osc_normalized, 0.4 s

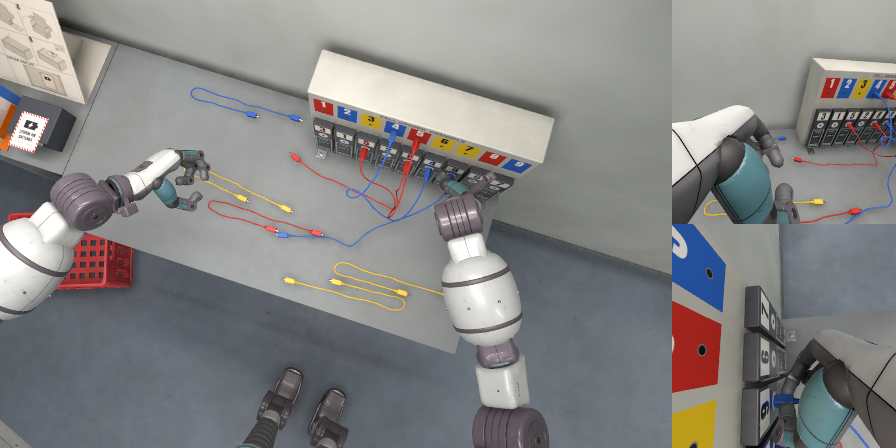R 841 -62 130, 56 55 -62, -8 -71 -69, 2, tips 22 42 133, 27 72 138, 9 56 78. L 552 433 266, 7 -60 -80, -98 -20 7, 13, tips 24 -34 134, 26 -82 135, 9 -54 93. Base. Camera 463 57 1286, 14 7 -99, 43 -90 -1

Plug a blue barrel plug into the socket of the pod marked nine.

[-0.163, -0.151, 0.103, -0.016, 0.000, 0.035, 0.71, 0.005, -0.062, 0.003, -0.010, 0.083, -0.016, 0.000, -0.010, 0.062, 0.002, -0.249, -0.072, 0.006, -0.005, 0.004, 0.78, 0.000, 0.000, 0.000, 0.000, 0.000, 0.000, 0.000, 0.000, 0.000, 0.000, 0.000, 0.000]
